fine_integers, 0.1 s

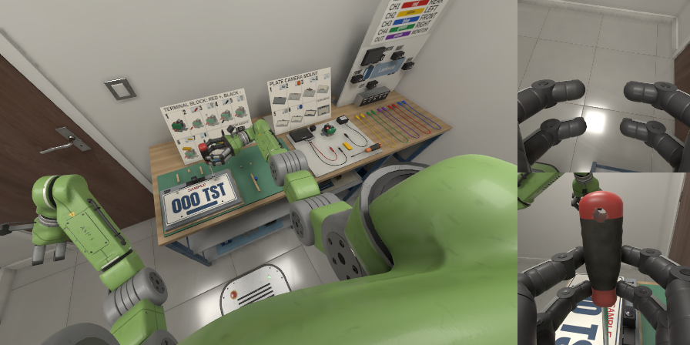R 588 -13 227, -18 98 -5, 98 18 0, 25, tips 18 -20 147, 18 20 147, -18 17 146, -18 -17 147. L 437 499 216, -10 70 -71, 99 15 0, 30, tips 18 23 130, 18 -23 131, -18 -23 130, -18 23 130. Base. Camera 103 -27 759, 52 -22 -82, -39 -92 0
58816,-1253,22709,-11082,-13254,-10539,2482,1831,-2045,14659,1842,2037,14655,-1842,1711,14553,-1842,-1722,14653,43687,49914,21564,-16108,-18688,-6682,2973,1842,2295,13032,1842,-2278,13069,-1842,-2268,13036,-1842,2266,13047,0,0,0

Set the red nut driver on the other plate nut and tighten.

58685,-1298,22826,-11107,-13270,-10557,993,1860,745,13360,1842,-1872,12559,-1842,-1883,12554,-1842,1883,12649,43518,49900,21649,-16103,-18698,-6694,2991,1842,2289,13033,1842,-2313,13002,-1842,-2277,13028,-1842,2261,13037,2,4,1
